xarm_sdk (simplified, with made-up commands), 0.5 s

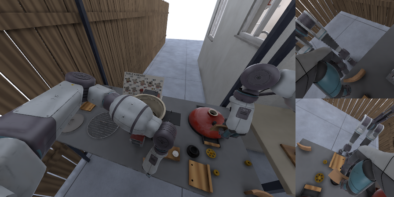R 533 -253 327, 36 -6 -93, -91 18 -36, 9, tips 21 43 152, 34 71 154, 9 73 154. L 367 45 114, 31 -8 -95, 91 -26 32, 32, tips 21 -32 153, 34 -84 154, 9 -84 154. Base. Head 16 41. Camera 184 23 733, 72 21 -66, 28 -96 0
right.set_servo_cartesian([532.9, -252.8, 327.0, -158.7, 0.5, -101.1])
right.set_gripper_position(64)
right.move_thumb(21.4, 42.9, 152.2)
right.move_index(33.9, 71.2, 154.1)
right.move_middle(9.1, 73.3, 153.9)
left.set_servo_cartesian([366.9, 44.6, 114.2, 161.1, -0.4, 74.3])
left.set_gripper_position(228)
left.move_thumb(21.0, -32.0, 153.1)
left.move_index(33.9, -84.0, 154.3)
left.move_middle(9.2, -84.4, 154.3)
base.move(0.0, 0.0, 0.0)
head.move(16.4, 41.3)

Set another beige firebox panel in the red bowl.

right.set_servo_cartesian([573.5, -137.1, 328.2, -157.3, 0.6, -107.5])
right.set_gripper_position(0)
right.move_thumb(22.9, 56.0, 148.1)
right.move_index(32.5, 64.0, 151.5)
right.move_middle(8.3, 63.7, 149.3)
left.set_servo_cartesian([366.9, 44.9, 114.1, 161.1, -0.3, 74.3])
left.set_gripper_position(230)
left.move_thumb(21.1, -31.6, 153.2)
left.move_index(33.8, -84.1, 154.3)
left.move_middle(9.2, -84.5, 154.2)
base.move(0.1, -0.2, 0.0)
